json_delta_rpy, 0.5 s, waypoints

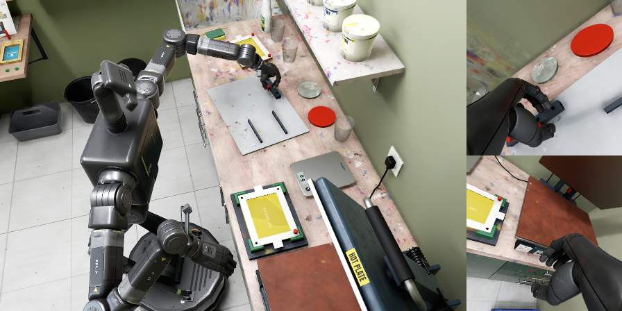R 340 -341 203, 0 0 -100, 100 0 0, 38, tips 15 20 124, 21 74 125, 4 74 126, -12 74 122, -28 76 109. L 456 567 92, -1 0 -100, -91 -42 1, 24, tips 15 -27 124, 24 -66 125, 6 -67 125, -10 -41 66, -21 -39 60. Base. Camera 494 -835 1383, -10 61 -79, 99 10 -5

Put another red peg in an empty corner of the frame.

{"right": {"position": {"x": 0.0, "y": 0.4, "z": 0.1}, "thumb": {"thumb_x": -0.1, "thumb_y": 0.1, "thumb_z": 0.0}, "index": {"index_x": -0.1, "index_y": -0.4, "index_z": 0.0}, "middle": {"middle_x": 0.0, "middle_y": -0.4, "middle_z": 0.0}, "ring": {"ring_x": 0.0, "ring_y": 0.3, "ring_z": -0.1}, "little": {"little_x": 0.1, "little_y": 0.2, "little_z": 0.0}}, "left": {"position": {"x": -10.3, "y": 56.7, "z": -22.5}, "rotation": {"roll": 0.2, "pitch": -0.2, "yaw": 3.4}, "grip": 0.26, "thumb": {"thumb_x": 0.3, "thumb_y": 0.6, "thumb_z": -0.3}, "index": {"index_x": 0.0, "index_y": 0.6, "index_z": 0.0}, "middle": {"middle_x": 0.0, "middle_y": -0.1, "middle_z": 0.0}, "ring": {"ring_x": 0.0, "ring_y": 0.0, "ring_z": -0.5}, "little": {"little_x": 0.4, "little_y": 0.2, "little_z": 0.0}}}
